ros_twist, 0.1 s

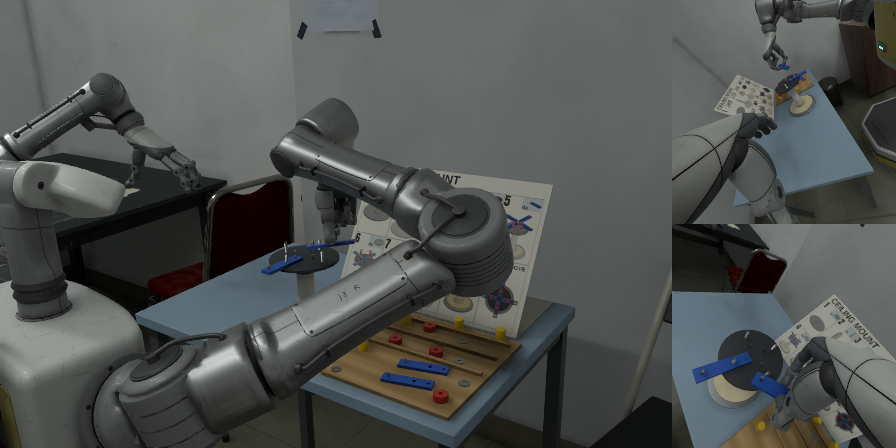R 547 -48 211, -12 -8 -99, 82 55 -14, 6, tips 17 35 122, 18 67 124, 7 48 68, -11 46 61. L 509 449 234, 0 0 -100, -36 93 0, 104, tips 6 35 118, 25 -136 118, 7 -137 118, -12 -138 114. Base. Camera -252 -830 611, 68 66 -31, 68 -73 -5

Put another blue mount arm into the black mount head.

right_twist: {linear: {x: 0.012, y: 0.258, z: -0.009}, angular: {x: -0.12, y: 0.20, z: -1.13}}
right_gripper: {position: 0.000}
right_thumb: {thumb_x: 0.000, thumb_y: 0.000, thumb_z: 0.000}
right_index: {index_x: 0.000, index_y: 0.000, index_z: 0.000}
right_middle: {middle_x: 0.000, middle_y: 0.000, middle_z: 0.000}
right_ring: {ring_x: 0.000, ring_y: 0.000, ring_z: 0.000}
left_twist: {linear: {x: 0.000, y: 0.000, z: 0.000}, angular: {x: 0.00, y: 0.00, z: 0.00}}
left_gripper: {position: 0.104}
left_thumb: {thumb_x: 0.000, thumb_y: 0.000, thumb_z: 0.000}
left_index: {index_x: 0.000, index_y: 0.000, index_z: 0.000}
left_middle: {middle_x: 0.000, middle_y: 0.000, middle_z: 0.000}
left_ring: {ring_x: 0.000, ring_y: 0.000, ring_z: 0.000}
cmd_vel: {linear: {x: 0.000, y: 0.000}, angular: {z: 0.00}}
